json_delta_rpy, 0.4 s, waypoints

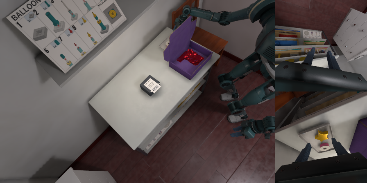R 519 -493 58, 41 25 -88, -52 86 1, 69. L 376 417 136, 57 -6 -82, 64 65 40, 40. Base. Camera 757 596 1247, 13 -45 -88, -97 11 -20

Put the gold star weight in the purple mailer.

{"right": {"position": {"x": 8.9, "y": 5.5, "z": -34.5}, "rotation": {"roll": -0.8, "pitch": 0.9, "yaw": 0.3}}, "left": {"position": {"x": -0.2, "y": 0.2, "z": 0.0}, "rotation": {"roll": -0.1, "pitch": 0.0, "yaw": -0.1}}}
